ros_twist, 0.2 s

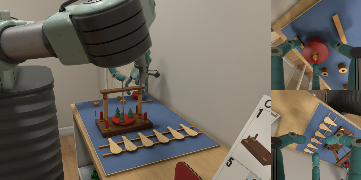R 409 -257 265, 0 0 -100, 0 100 0, 46, tips 0 -32 133, 27 16 133, -27 16 133. L 635 227 38, 0 14 -99, 0 -99 -14, 77, tips 0 46 147, 41 -23 147, -40 -23 147. Base. Camera 179 -814 447, 37 87 -32, 92 -39 0

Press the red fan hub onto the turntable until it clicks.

right_twist: {linear: {x: 0.000, y: 0.000, z: 0.000}, angular: {x: 0.00, y: 0.00, z: 0.00}}
right_gripper: {position: 0.046}
right_thumb: {thumb_x: 0.000, thumb_y: 0.000, thumb_z: 0.000}
right_index: {index_x: 0.000, index_y: 0.000, index_z: 0.000}
right_middle: {middle_x: 0.000, middle_y: 0.000, middle_z: 0.000}
left_twist: {linear: {x: 0.000, y: 0.000, z: 0.000}, angular: {x: 0.00, y: 0.00, z: 0.00}}
left_gripper: {position: 0.069}
left_thumb: {thumb_x: 0.000, thumb_y: -0.024, thumb_z: 0.000}
left_index: {index_x: -0.022, index_y: 0.010, index_z: 0.000}
left_middle: {middle_x: 0.021, middle_y: 0.011, middle_z: 0.000}
cmd_vel: {linear: {x: 0.000, y: 0.000}, angular: {z: 0.00}}
